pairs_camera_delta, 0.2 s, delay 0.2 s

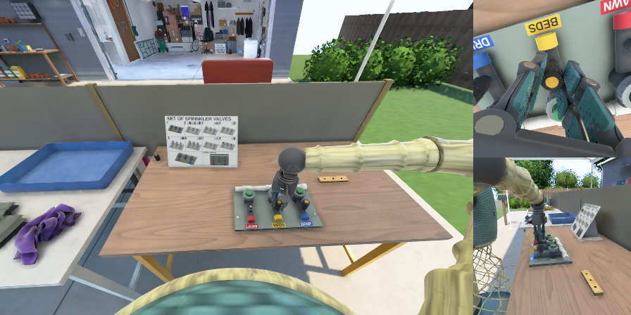R 175 183 647, 0 75 66, -88 -32 37, 24. Base. Head 0 41. Camera 662, 0 -76 -65

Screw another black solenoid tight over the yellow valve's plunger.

position x=+0 y=+1 z=-1 rotation rx=+0.0 ry=+24.3 rz=+21.1 grip=-6 | base forward=+0 left=+0 turn_left=+0.0
